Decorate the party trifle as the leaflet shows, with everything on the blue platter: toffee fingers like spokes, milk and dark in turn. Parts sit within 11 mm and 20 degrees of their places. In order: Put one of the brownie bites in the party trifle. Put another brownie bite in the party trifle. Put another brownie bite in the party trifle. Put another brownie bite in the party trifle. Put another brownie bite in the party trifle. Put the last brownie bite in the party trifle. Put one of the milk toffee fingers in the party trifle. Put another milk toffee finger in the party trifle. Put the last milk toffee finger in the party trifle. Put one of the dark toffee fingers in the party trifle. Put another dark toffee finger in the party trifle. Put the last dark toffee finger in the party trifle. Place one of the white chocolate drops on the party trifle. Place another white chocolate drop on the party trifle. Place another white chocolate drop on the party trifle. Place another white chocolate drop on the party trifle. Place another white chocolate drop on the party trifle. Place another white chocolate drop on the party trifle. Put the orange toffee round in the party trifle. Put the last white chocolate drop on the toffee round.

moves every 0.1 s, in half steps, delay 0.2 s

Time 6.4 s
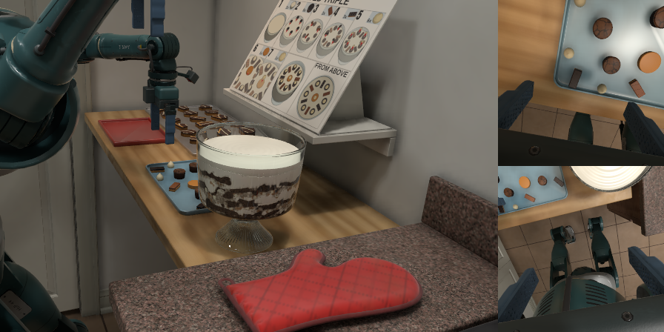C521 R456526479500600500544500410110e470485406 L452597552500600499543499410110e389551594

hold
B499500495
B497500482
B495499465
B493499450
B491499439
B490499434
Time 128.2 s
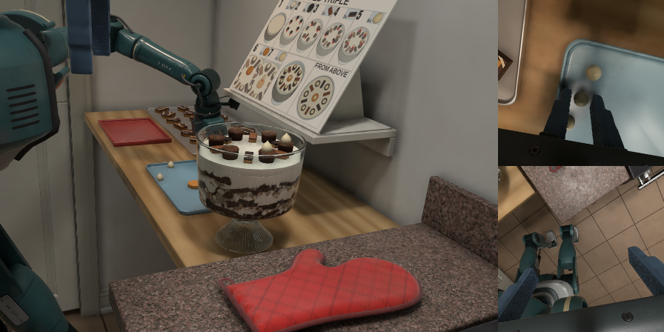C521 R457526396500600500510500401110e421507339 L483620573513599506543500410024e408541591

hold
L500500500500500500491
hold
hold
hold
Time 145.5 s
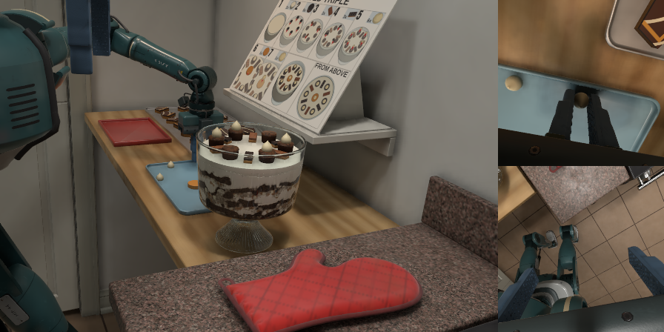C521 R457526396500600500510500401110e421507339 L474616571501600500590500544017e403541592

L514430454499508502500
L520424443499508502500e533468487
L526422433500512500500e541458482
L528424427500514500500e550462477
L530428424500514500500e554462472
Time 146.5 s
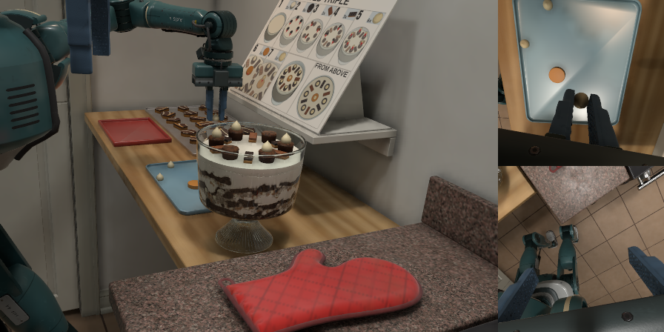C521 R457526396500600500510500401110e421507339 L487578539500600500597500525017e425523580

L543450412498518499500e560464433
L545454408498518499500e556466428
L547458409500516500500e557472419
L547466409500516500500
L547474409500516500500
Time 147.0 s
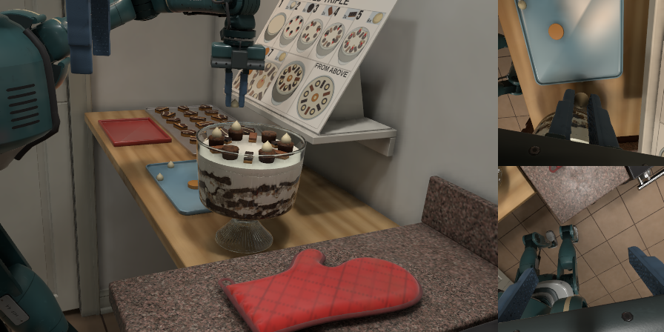C521 R457526396500600500510500401110e421507339 L498564515500600500600500508017e442515561

L545480412499514497500
L539490423499510497500
L534500434501508498500
L529514449500508500500
L521524463
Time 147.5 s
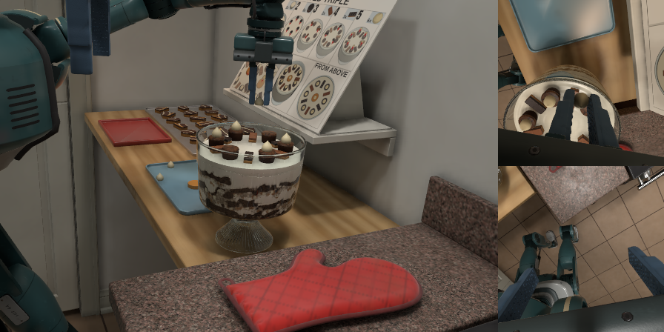C521 R457526396500600500510500401110e421507339 L510559493500600500600500496017e453514539

L510534480
L502542494
L499538502
L501528503
L500516500500502500500
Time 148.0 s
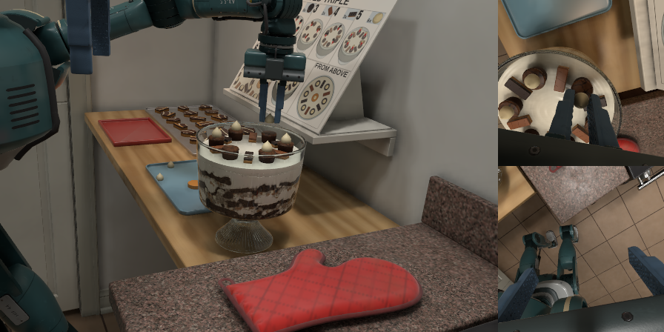C521 R457526396500600500510500401110e421507339 L513567486500600500600500493017e456518535

L500508500
L500502500
hold
hold
L500500500500500500507
hold
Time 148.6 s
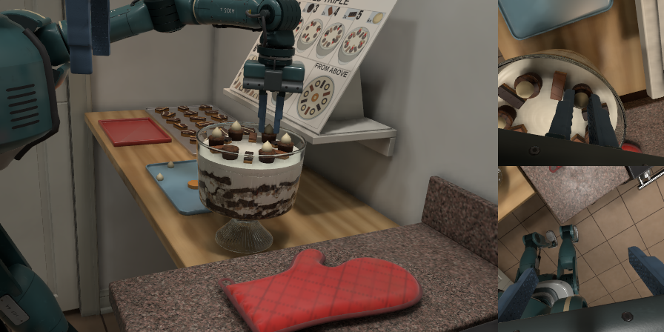C521 R457526396500600500510500401110e421507339 L513570486500600500600500492017e457519536

hold
hold
L500496500
L500490500
L498478499
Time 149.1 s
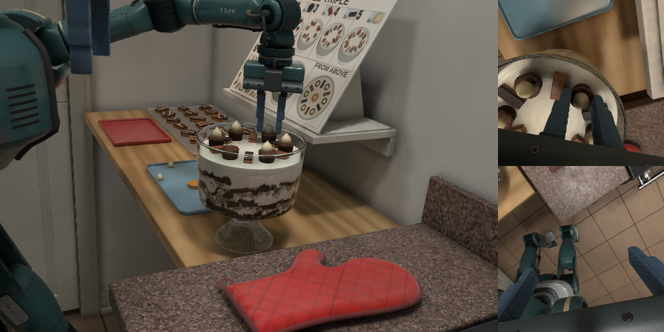C521 R457526396500600500510500401110e421507339 L513570486500600500600500492024e456519536

L498464499
L493460508
L482466525500496500500e482474525
L469478541500494500500
L457488556500492500500
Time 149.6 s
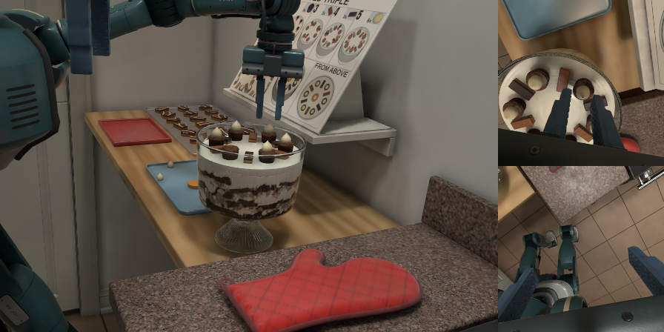C521 R457526396500600501510501401110e421507339 L512562488500600500600500493024e454515537

L448500566500490500500
L443510574500488500500
L439522579500486500500
L436530582500484500500
L436538580499484502500
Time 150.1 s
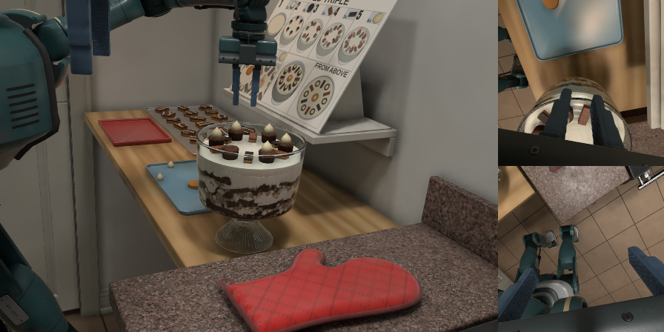C521 R457526396500600501510501401110e421507339 L498563506501600500600499503024e443514559

L438546581501484503500e433524577
L439554579501484503500e432526568
L440556575500484500500
L443560574500482500500
L446564573499482502500
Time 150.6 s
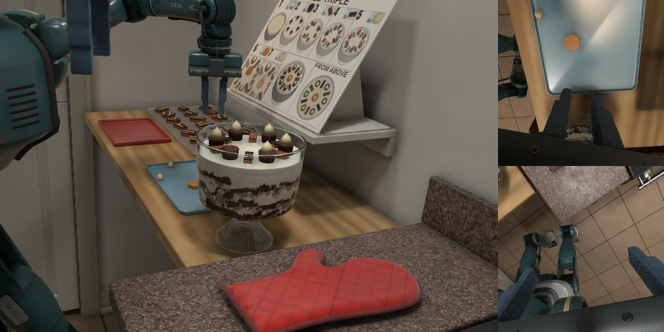C521 R457526396500600501510501401110e421507339 L481575527501600499598499518024e425521579

L449566570501484503500
L449570570502484501500
L451572569500484500500
L454574568500486500500
L456572562502488501500
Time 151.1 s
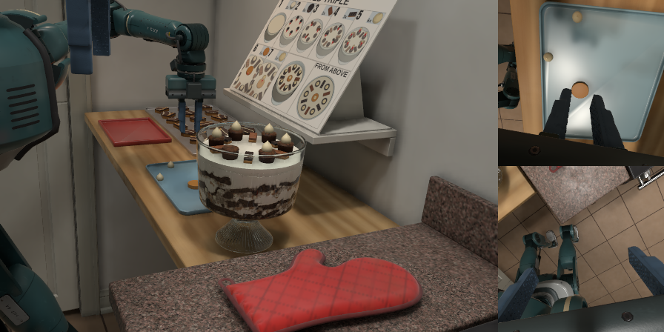C521 R457526396500600501510501401110e421507339 L467593546501600499594500533024e405535591

L461568556502488501500
L467560551500490500500
L472552545500492500500
L479536531500494500500
L490518513
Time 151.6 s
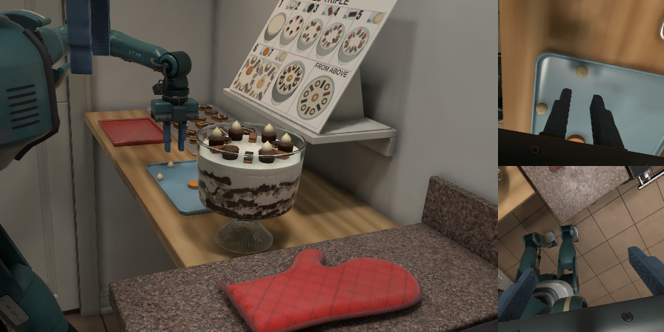C521 R457526396500600501510501401110e421507339 L457610561501600499591500542024e390544594

hold
hold
hold
hold
L500518500
L500536500
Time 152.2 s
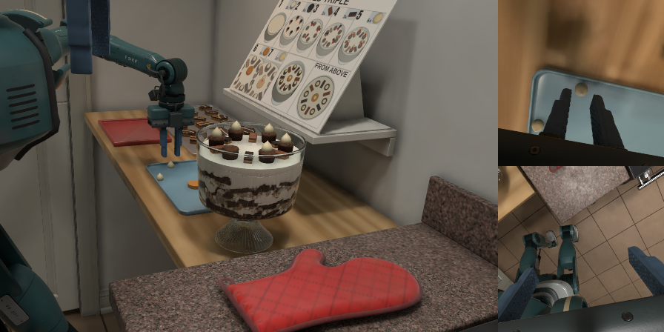C521 R457526396500600500510500401110e421507339 L456613563501600499590500543024e388545594

L500538500
L500526500
L500514500
L500506500
hold
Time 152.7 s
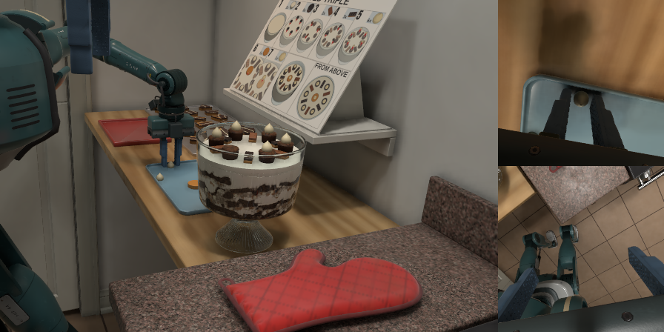C521 R457526396500600500510500401110e421507339 L456620563501600499590500543024e390545594

hold
L500500500500500500491
hold
hold
hold
hold
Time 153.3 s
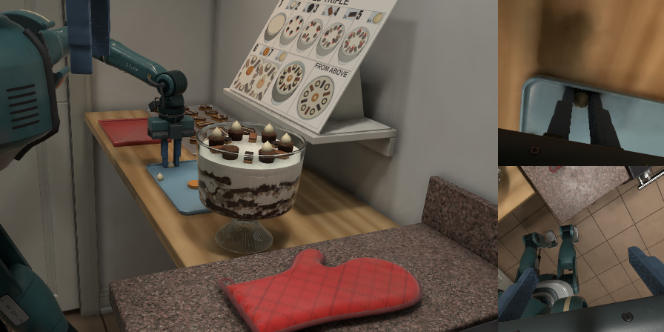C521 R457526396500600500510500401110e421507339 L456620563501600499590500544017e390545594

hold
L500494500
L498484499
L497468501
L501456498
L507442483500502500500
L511434466499504502500
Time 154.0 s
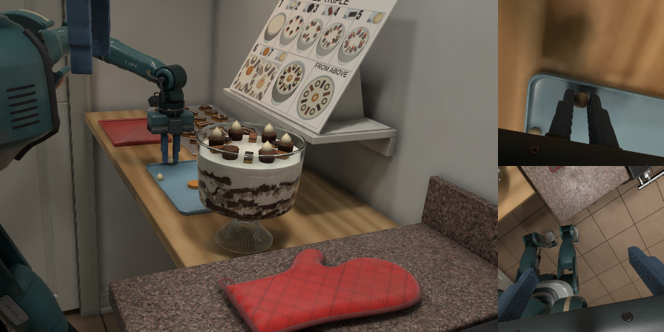C521 R457526396500600500510500401110e421507339 L456614563501600499590499543017e388545594

L516428448502506501500
L520428439502508501500
L523426430500510500500
L526426422497512501500e569452482
L528430418499512502500
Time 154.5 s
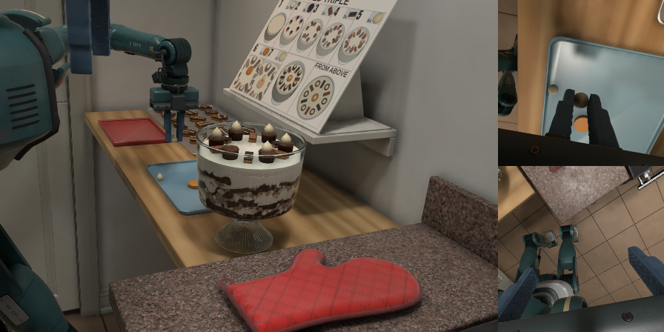C521 R457526396500600500510500401110e421507339 L460595549500600500593500538017e399539593

L528432417500514500500
L529436415500514500500
L530438413500514500500
L531440409498516499500e572448447
L533444410498518499500e568450441
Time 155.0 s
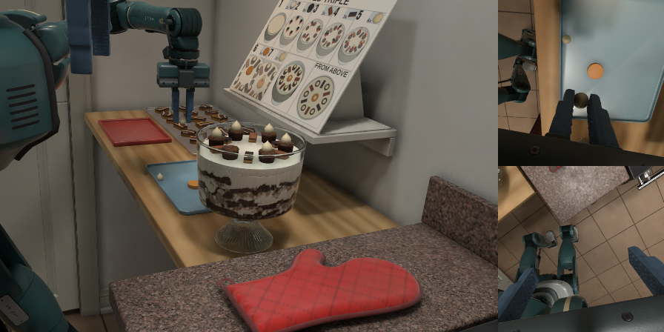C521 R457526396500600500510500401110e421507339 L468577526500600500597500526017e419525583

L534450408500516500500e567454434
L535452404500516500500e565458429
L537458405498516499500
L540462404498516499500
L541470402500516500500
